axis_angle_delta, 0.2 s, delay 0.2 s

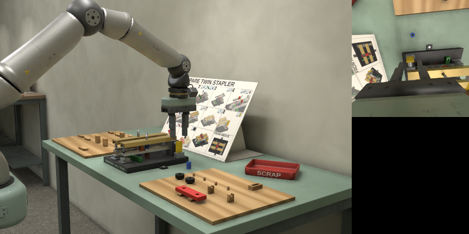R 664 39 103, 0 0 -100, -100 0 0, 37. Base. Camera -118 -1070 373, 56 81 -16, 82 -57 0

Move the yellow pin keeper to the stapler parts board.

position: 0.0 0.0 -0.4; rotation: 0.44 -0.89 0.10 0.2
base: 0.0 0.0 0.0
